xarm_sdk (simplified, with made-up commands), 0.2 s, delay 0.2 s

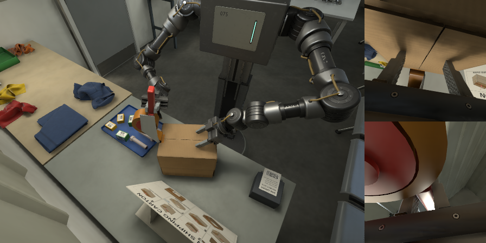R 619 -161 414, 79 40 47, -38 91 -14, 22. L 541 8 219, 28 -67 -69, 92 39 0, 65. Base. Camera 992 188 941, -55 -31 -78, -45 89 -4
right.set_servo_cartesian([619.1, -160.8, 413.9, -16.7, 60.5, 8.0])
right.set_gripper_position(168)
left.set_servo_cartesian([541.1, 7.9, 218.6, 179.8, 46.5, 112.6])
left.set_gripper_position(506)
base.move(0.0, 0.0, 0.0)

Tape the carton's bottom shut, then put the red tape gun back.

right.set_servo_cartesian([593.0, -90.0, 408.5, -37.1, 56.3, -9.6])
right.set_gripper_position(0)
left.set_servo_cartesian([540.8, 9.6, 207.8, 179.8, 45.0, 112.3])
